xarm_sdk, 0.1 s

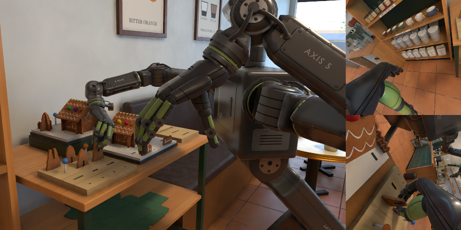R 507 -209 883, 33 38 -87, -76 65 -1, 16, tips 15 31 125, 24 61 126, 6 62 126, -10 40 66, -22 40 60. L 306 400 1085, 0 0 -100, -100 0 0, 96, tips 15 12 123, 21 -106 124, 4 -106 125, -13 -107 122, -28 -104 102. Base. Camera 382 860 1236, -14 -97 -22, -99 13 2
right.set_servo_cartesian([507.3, -208.7, 883.2, -179.7, 30.0, -130.0])
right.set_gripper_position(142)
right.move_thumb(15.2, 30.8, 124.5)
right.move_index(23.6, 61.3, 125.9)
right.move_middle(5.9, 62.3, 125.9)
right.move_ring(-9.7, 39.9, 66.0)
right.move_little(-21.5, 39.6, 59.6)
left.set_servo_cartesian([306.2, 399.6, 1084.7, 179.9, 0.0, -90.0])
left.set_gripper_position(850)
left.move_thumb(15.1, 12.0, 123.1)
left.move_index(21.1, -105.7, 124.2)
left.move_middle(4.0, -106.2, 125.3)
left.move_ring(-12.5, -106.9, 121.5)
left.move_little(-28.1, -104.4, 102.2)
base.move(0.0, 0.0, 0.0)

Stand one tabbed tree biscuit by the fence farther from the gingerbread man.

right.set_servo_cartesian([506.7, -208.5, 874.3, -179.7, 30.0, -130.0])
right.set_gripper_position(57)
right.move_thumb(15.2, 35.8, 124.5)
right.move_index(23.6, 54.2, 125.9)
right.move_middle(6.0, 56.3, 125.9)
right.move_ring(-9.8, 40.1, 65.6)
right.move_little(-21.3, 39.6, 59.7)
left.set_servo_cartesian([306.3, 399.8, 1084.6, 179.9, 0.0, -90.0])
base.move(0.2, -0.1, 0.0)
